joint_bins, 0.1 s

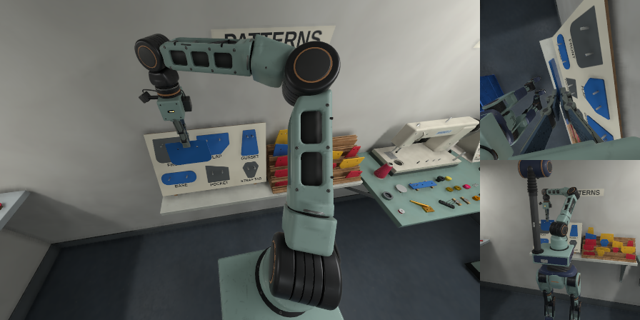R joints 21 49 86 88 -49 89 -25, 471 239 379, 0 0 -100, 100 -2 0, 4. Torso joints 437. Base. Head -10 48. Camera -2 121 772, 66 -12 -74, -18 -98 0

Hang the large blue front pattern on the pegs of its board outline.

110 134 119 114 124 131 128 2 129 128 128 128 128 128
